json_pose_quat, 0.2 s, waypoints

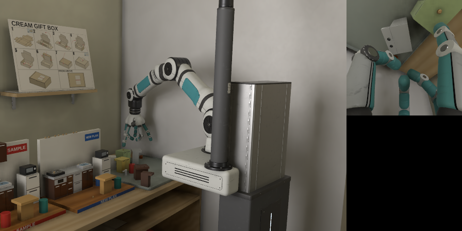R 745 -182 125, 9 -10 -99, 98 -18 11, 8, tips 0 -23 133, 83 -26 149, 8 11 137, 0 0 116, -84 -27 149. Base. Camera -687 1110 534, 66 -74 -14, -74 -67 3
{"arm": {"position": [0.745, -0.182, 0.125], "rotation": [0.069, 0.769, 0.635, 0.004], "gripper": 0.008, "thumb": [0.000, -0.023, 0.133], "index": [0.083, -0.026, 0.149], "middle": [0.008, 0.011, 0.137], "ring": [0.000, 0.000, 0.116], "little": [-0.084, -0.027, 0.149]}, "base": [0.000, 0.000, 0.000]}

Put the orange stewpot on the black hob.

{"arm": {"gripper": 0.013, "index": [0.069, -0.022, 0.153], "middle": [0.009, 0.013, 0.140], "ring": [0.003, -0.005, 0.111], "little": [-0.071, -0.023, 0.153]}}
